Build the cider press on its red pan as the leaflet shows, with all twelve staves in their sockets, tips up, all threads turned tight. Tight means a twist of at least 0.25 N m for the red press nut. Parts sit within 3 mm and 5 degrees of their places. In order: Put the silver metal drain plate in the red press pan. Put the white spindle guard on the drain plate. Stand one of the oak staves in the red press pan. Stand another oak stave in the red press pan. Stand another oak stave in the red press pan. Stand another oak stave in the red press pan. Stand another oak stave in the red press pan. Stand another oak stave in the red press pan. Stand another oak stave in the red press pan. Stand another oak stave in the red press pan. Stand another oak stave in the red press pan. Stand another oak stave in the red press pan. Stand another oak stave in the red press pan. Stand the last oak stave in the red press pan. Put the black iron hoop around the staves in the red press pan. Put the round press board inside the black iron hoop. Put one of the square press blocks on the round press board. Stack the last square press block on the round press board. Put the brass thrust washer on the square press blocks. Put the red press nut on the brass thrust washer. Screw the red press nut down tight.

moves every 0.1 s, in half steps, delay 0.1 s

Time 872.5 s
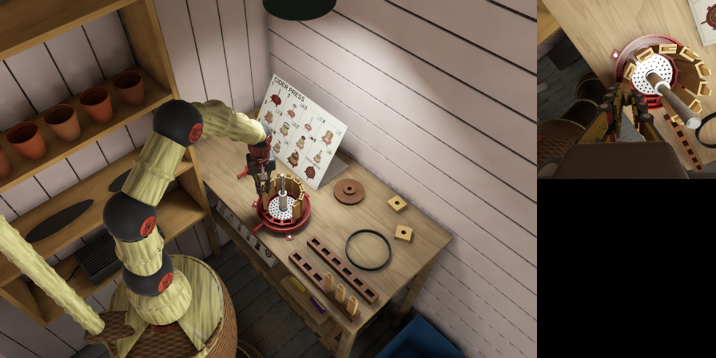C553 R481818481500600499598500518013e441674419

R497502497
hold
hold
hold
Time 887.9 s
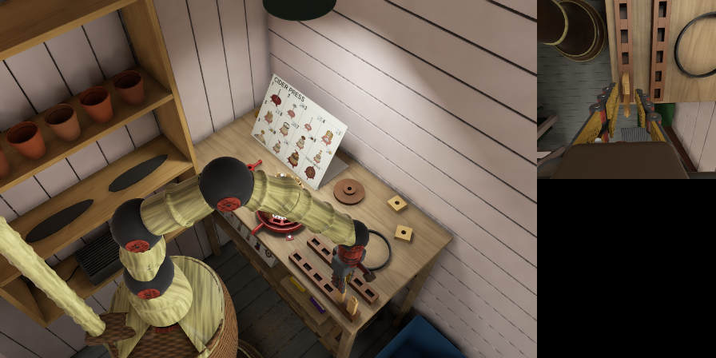C553 R543820391501600500576500565028e469677380

R499546497500498500472
R497544497
R498532499
R496516499
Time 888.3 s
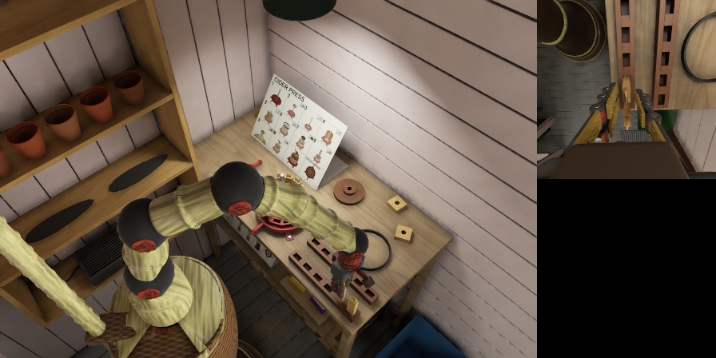C553 R543829391499600500575501566028e474682381

hold
hold
R499496497
hold
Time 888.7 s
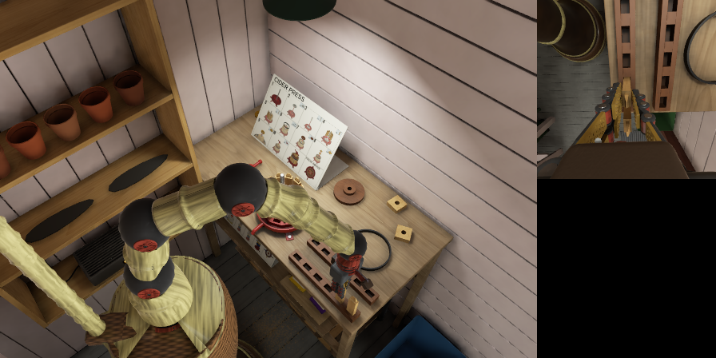C553 R542831391500600500575500566014e475683381

hold
hold
hold
hold
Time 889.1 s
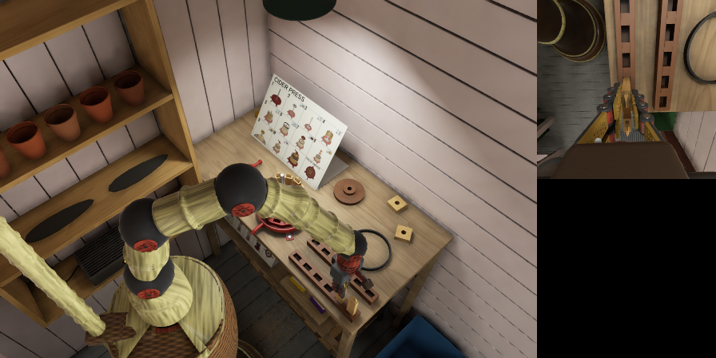C553 R543831391500600500575500566013e475683381

R498480499
R498460499
R494432505
R484420516500498500500
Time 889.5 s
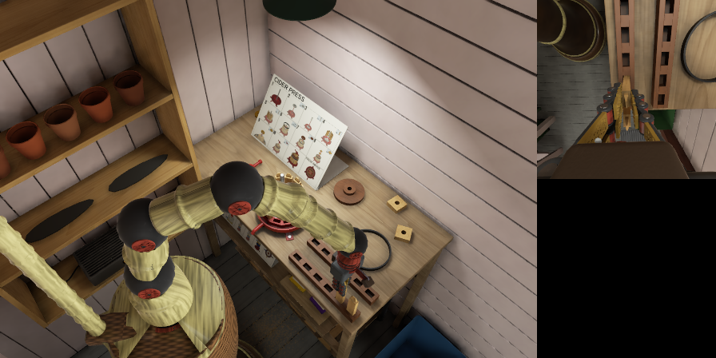C553 R543827391500600500576500566013e473681381

R468426542500492500500
R449450570499486502500
R433472592499480502500
R427484605502478501500
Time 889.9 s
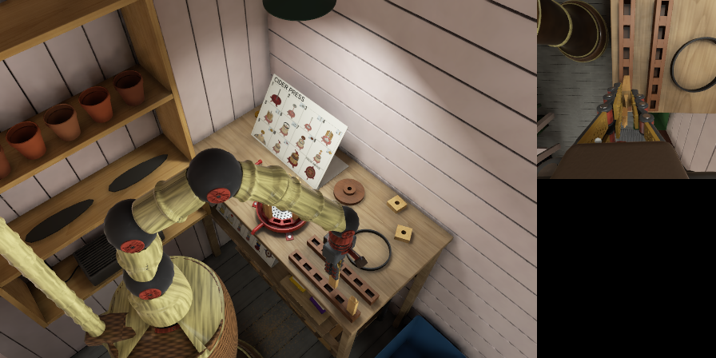C553 R535814401500600499571500570013e463673383

R422490608502478501500
R422490608502478501500
R420488607501478503500
R420488607503478503500
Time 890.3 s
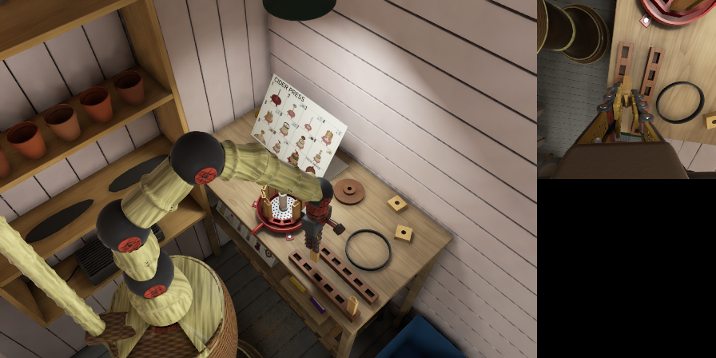C553 R521812424501600499559500581013e455670392

R422488608504478501500
R423488606502478501500
R422488608502478501500
R423492606501478503500
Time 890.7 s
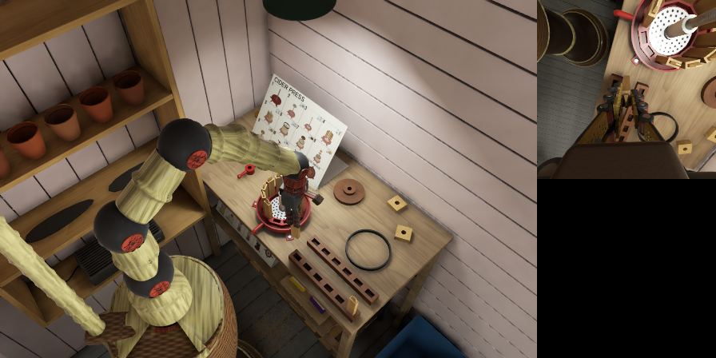C553 R506810446501600499546500589013e447668400

R430502595503482503500
R444516579504484501500
R464534549502490501500
R480542523502494501500
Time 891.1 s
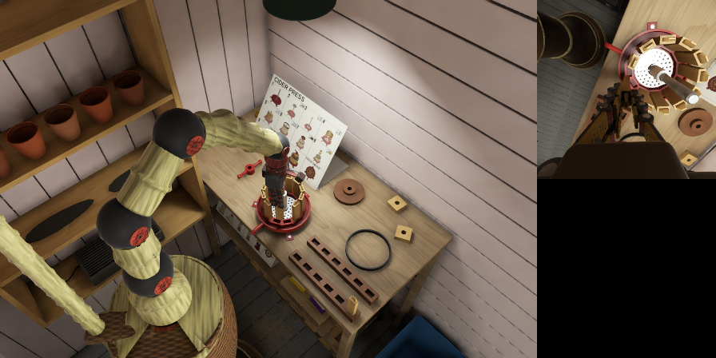C553 R493812465501600499535500594013e443670408

R492534506
R498518499
Re503516505
R497500497
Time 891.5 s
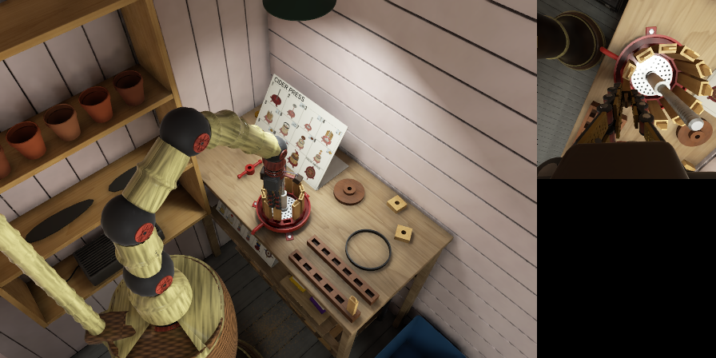C553 R492819467500600500534500594013e445673413

hold
hold
hold
R497498495
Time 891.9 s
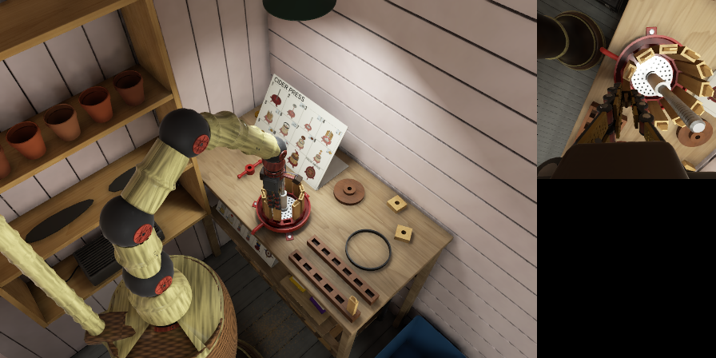C553 R492819467500600500534500594013e445674413

R494500494
R494502494
R495502494
R497504497
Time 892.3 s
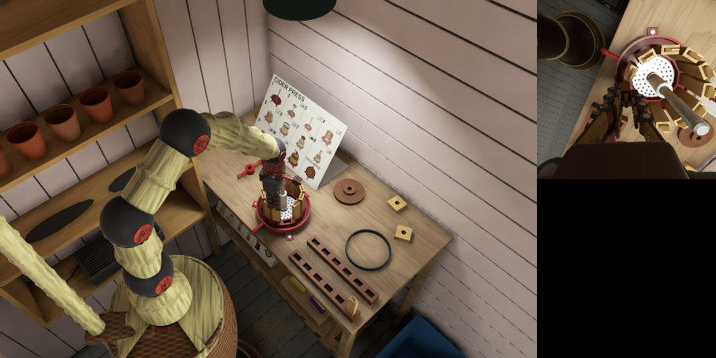C553 R491820467500600500534500594013e445674413

R499506497
R499506497
R499506497
R497508497
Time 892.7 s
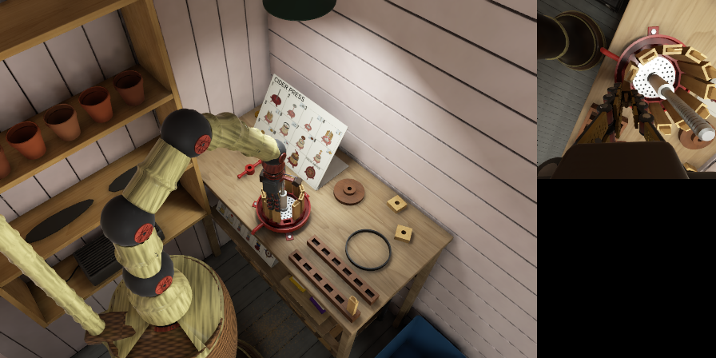C553 R491821467500600500534500594013e446675413

R497510497
R497508497
R499508497
R499508497500500500515
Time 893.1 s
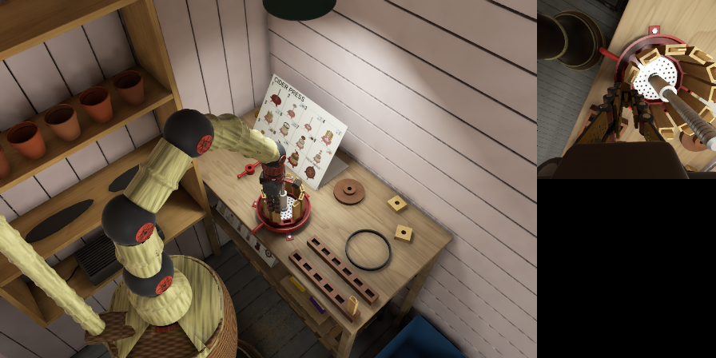C553 R491824467500600500534500594013e446676414

R499508497
R499504497
hold
R497498497
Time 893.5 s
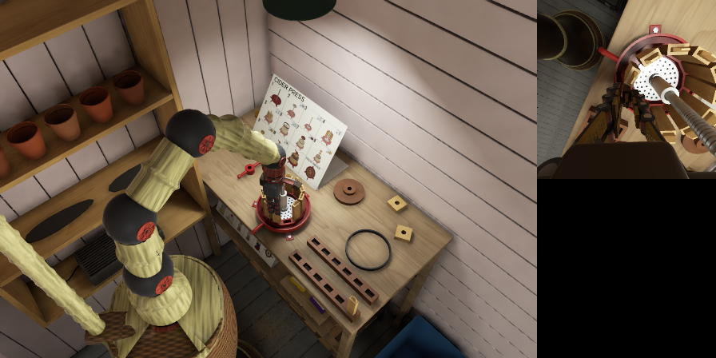C553 R491826467500600500534500594019e447677415

hold
hold
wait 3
R499478497
R499458497
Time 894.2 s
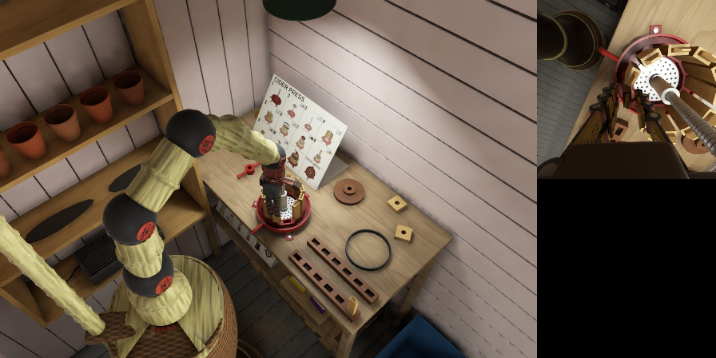C553 R491826467500600500534500594028e447677415

R500428500
R500416494
R510428482500502500500
R525456462499506502500
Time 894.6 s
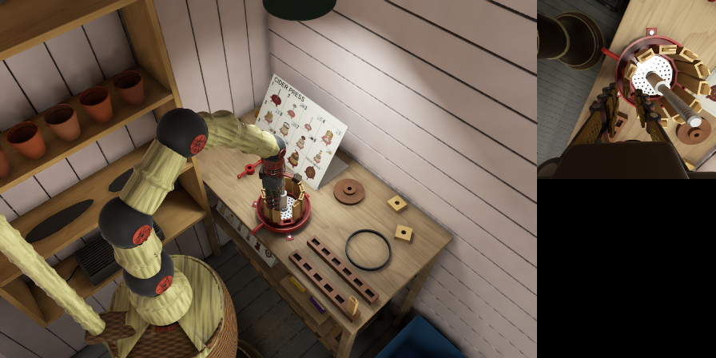C553 R491814467501600500534500594028e443671410

R546486433499512502500
R564500411500516500500
R573504393500518500500
R580502387498520499500
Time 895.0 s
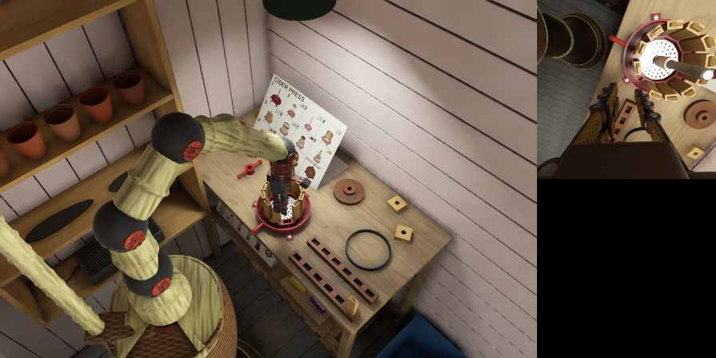C553 R500810455500600501540500592028e444668403

R580504385498520499500
R578506384498520499500
R580506387499520497500
R580504385499520497500
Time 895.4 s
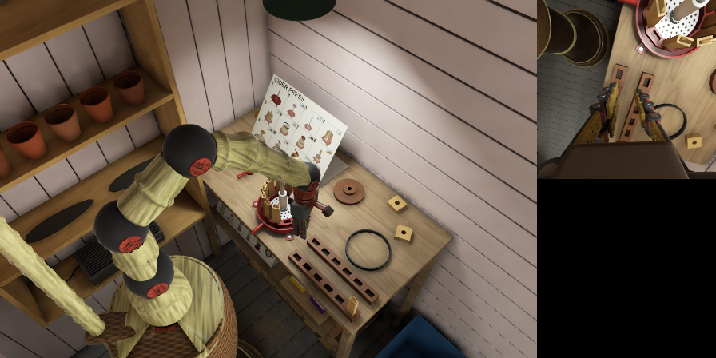C553 R516811432499600501552500585028e451669395

R582504385499520497500
R580504385497520497500
R582506385497520497500
R580506387498520499500
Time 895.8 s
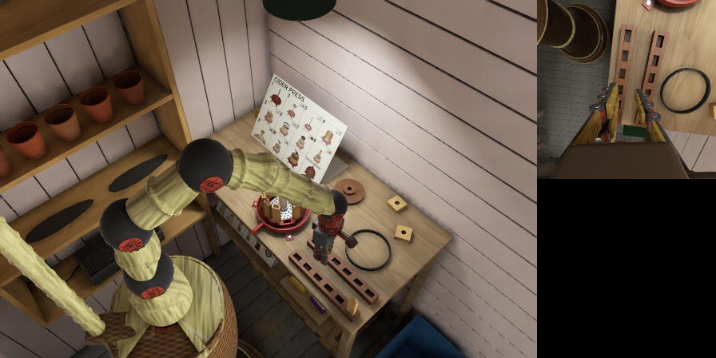C553 R532813409499600501564499577028e460671386

R577506390498520499500
R569506400499518497500
R551512426497512497500
R529520455497508497500
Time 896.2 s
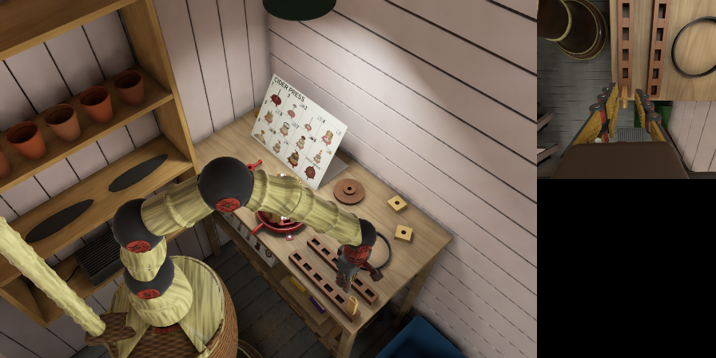C553 R547814387499600501574500568028e470675378

R510522480
R502516494
R500508500
R497502501500500500500
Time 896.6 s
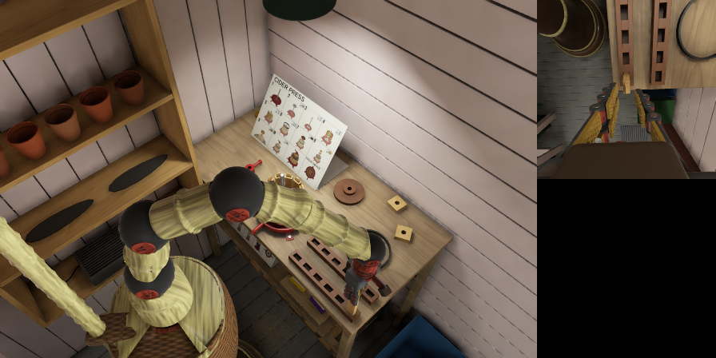C553 R551818381500600500576500565028e474679376

R498498499
hold
hold
R498510499
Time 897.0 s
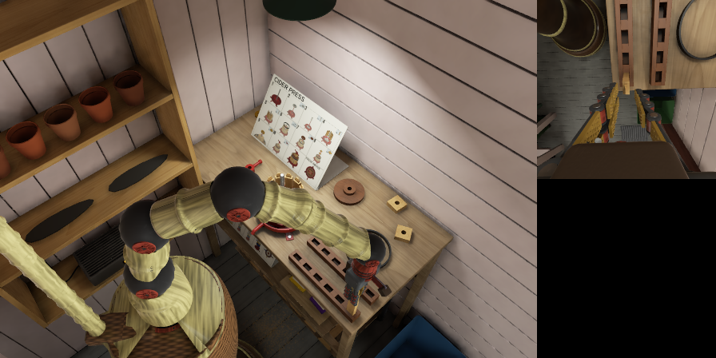C553 R551819381500600500576500565028e475679376

R496524499
R496540499
R499544497498500499472
R499542497
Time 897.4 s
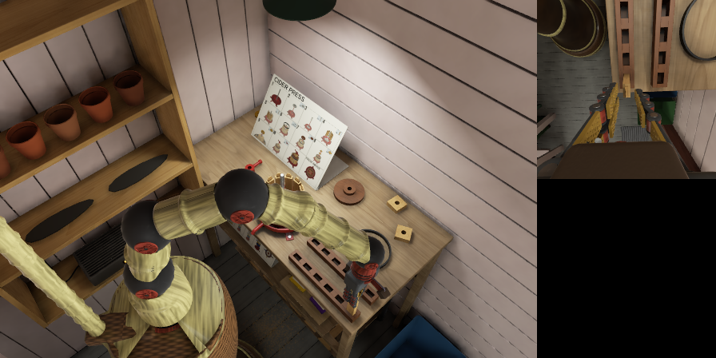C553 R551824381500600500576500565028e477681376

R496532499
R496516499501500498500
hold
hold
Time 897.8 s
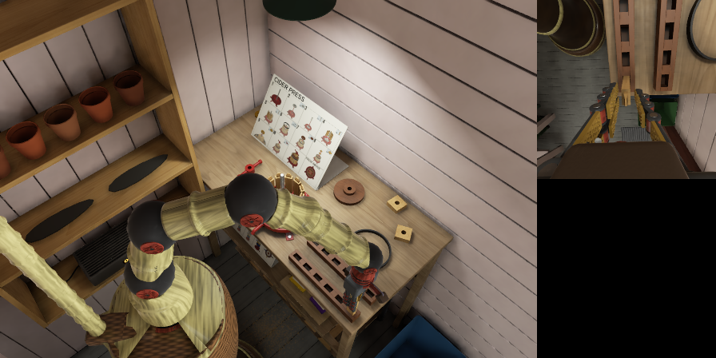C553 R551831381500600499576500565026e480685376

hold
hold
hold
hold
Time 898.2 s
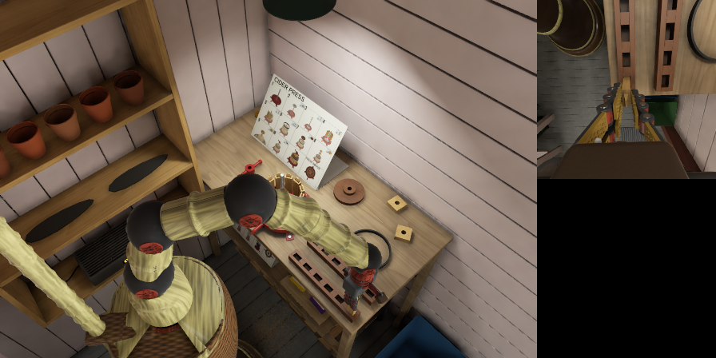C553 R551831381500600500576500565013e480685376

hold
R498480499
R497458501
R496430505500498500500
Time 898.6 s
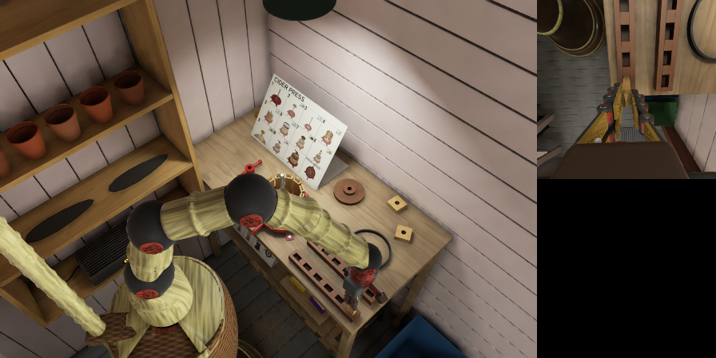C553 R551831381500600500576500565013e480685376

R487418515500494500500
R471432539500486500500
R456458568500476500500
R438484596499466502500
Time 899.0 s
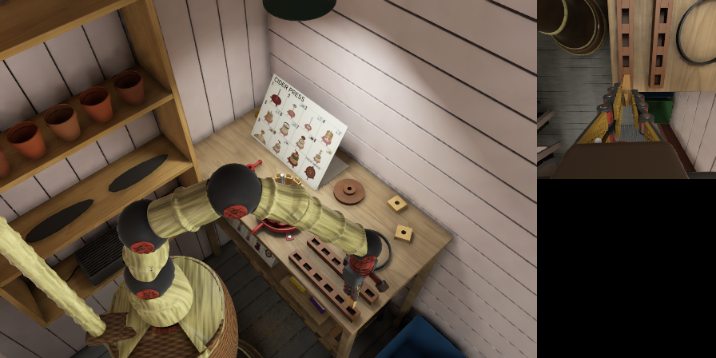C553 R549817384501600500573499568013e471677377

R433494613501460503500
R427498618501458503500
R425498617502458501500
R426496615502458501500
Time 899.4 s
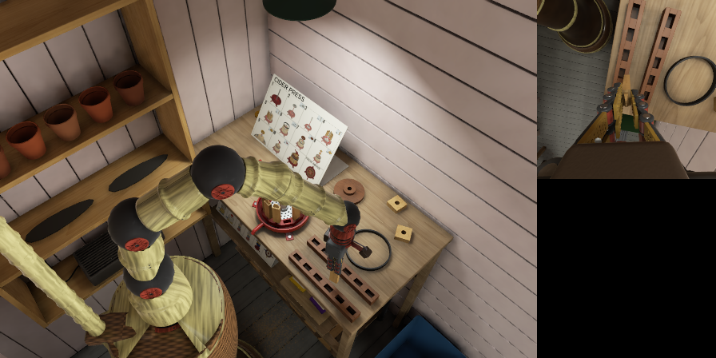C553 R537815406500600499553501585013e464673387

R424498615504458501500
R427498613503458503500
R427498613503458503500
R426498615503458503500
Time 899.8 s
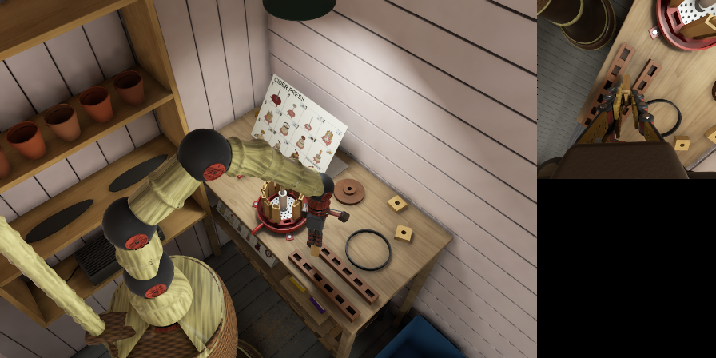C553 R522815430501600499526501596013e457672397

R426498615504458501500
R430498610502458501500
R435498601502462501500
R449506576504472501500
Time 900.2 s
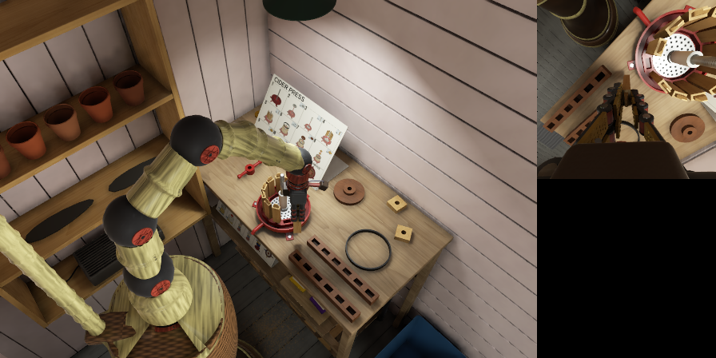C553 R509815454501600499497501600013e452672407

R467514551504482501500
R485516522503490503500
R494512505
R499506497
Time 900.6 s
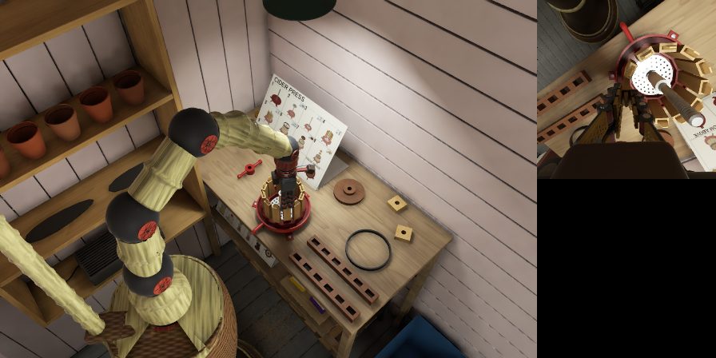C553 R501818466500600500482500598013e450674413

hold
hold
hold
R497498497
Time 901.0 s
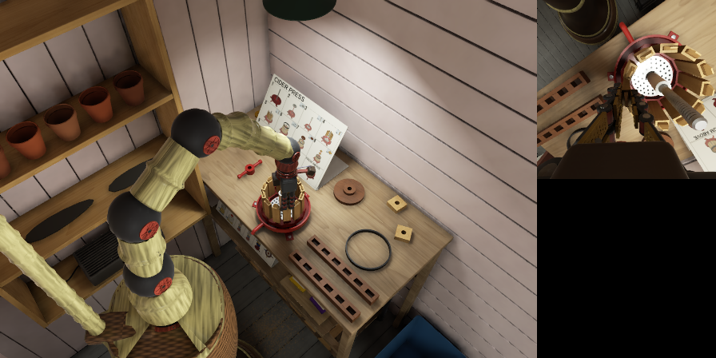C553 R501819466499600500482500598013e451675414

R497500497
R495502496
R497502497
R497504497
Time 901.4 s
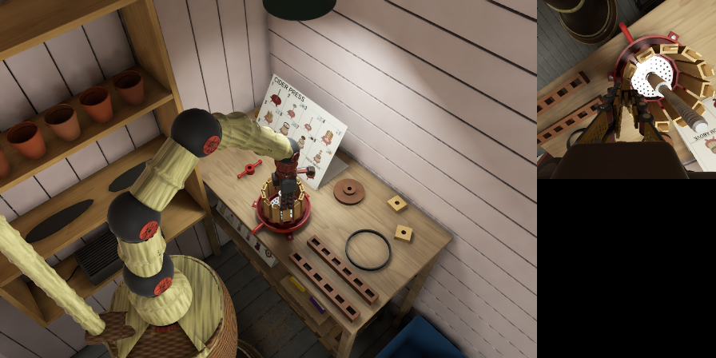C553 R501820466499600500482500598013e451675414

R499506497
R497506497
R499508497
R497512497
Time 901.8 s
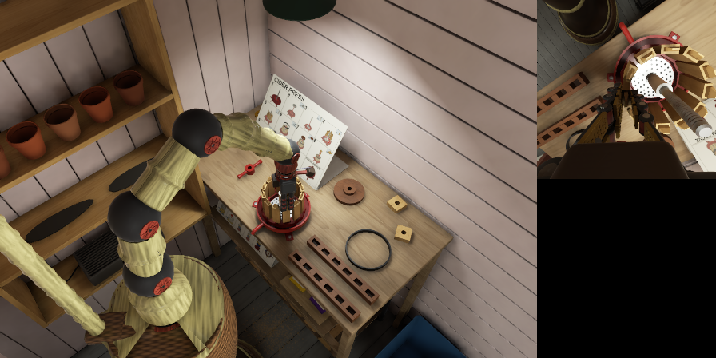C553 R501821466499600500482500598013e451676414

R499496497
hold
hold
hold
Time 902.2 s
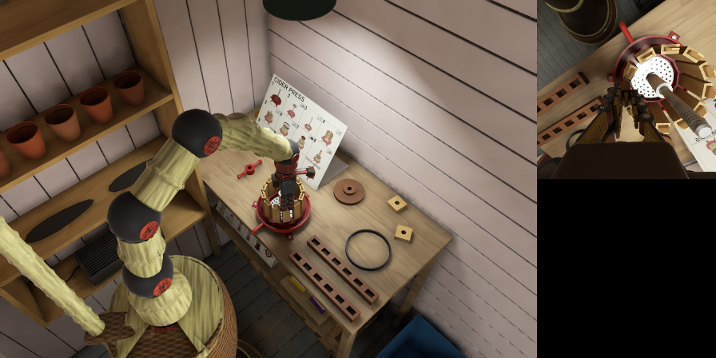C553 R501821466500600500482499598013e451676414

hold
hold
R497490497
R497486497
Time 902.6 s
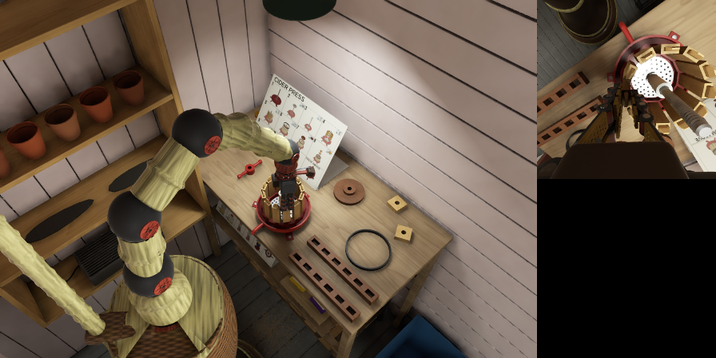C553 R501821466500600500482499598013e451676414

R499486497
hold
hold
hold
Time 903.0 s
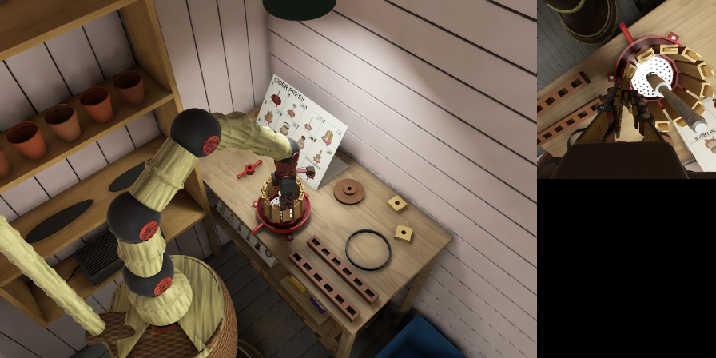C553 R501819466499600500482500598013e451675414

R497498497
R497502497
R497506497
R497506497
R497506497
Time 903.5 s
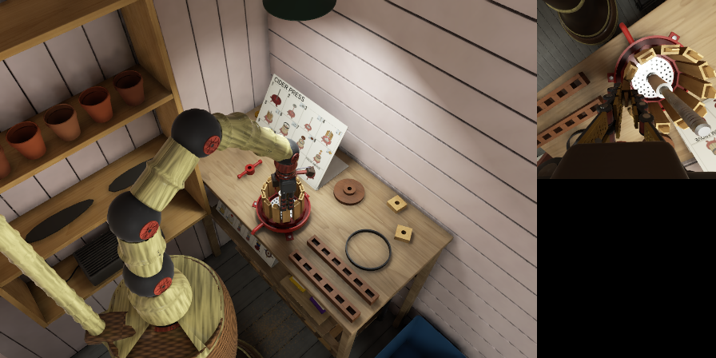C553 R501821466499600500482500598013e451675414

R497506497
R497512497
R499496497
hold
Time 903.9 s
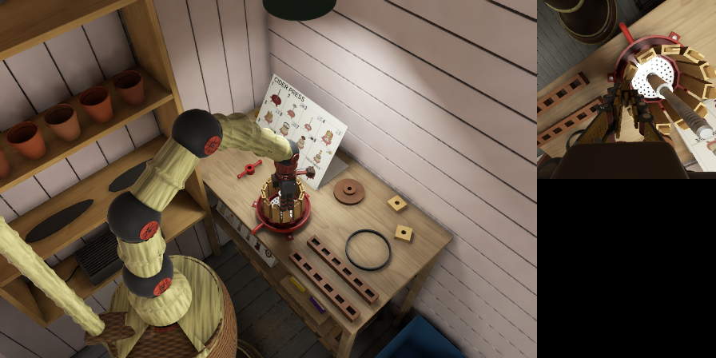C553 R501821466500600500482500598013e451676415

hold
hold
hold
hold
